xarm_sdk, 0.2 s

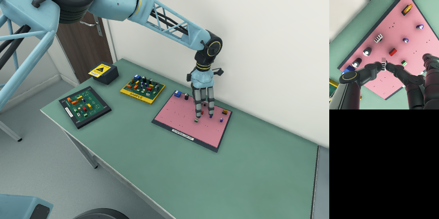R 686 -523 93, -3 -2 -100, -96 -29 4, 6, tips 0 -16 175, 30 99 175, 0 13 178, -30 99 175. Camera 96 -399 674, 66 4 -75, 7 -100 1
arm.set_servo_cartesian([686.1, -523.4, 93.3, 177.9, -0.3, -73.3])
arm.set_gripper_position(33)
arm.move_thumb(0.0, -16.5, 175.4)
arm.move_index(30.3, 99.0, 175.1)
arm.move_middle(0.0, 12.8, 177.8)
arm.move_ring(-30.3, 98.9, 175.2)

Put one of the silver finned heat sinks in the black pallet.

arm.set_servo_cartesian([680.0, -466.6, 94.1, 177.6, 0.1, -50.8])
arm.set_gripper_position(0)
arm.move_thumb(0.0, -8.9, 172.6)
arm.move_index(30.3, 98.8, 175.2)
arm.move_middle(0.0, 1.2, 173.0)
arm.move_ring(-30.3, 98.7, 175.3)
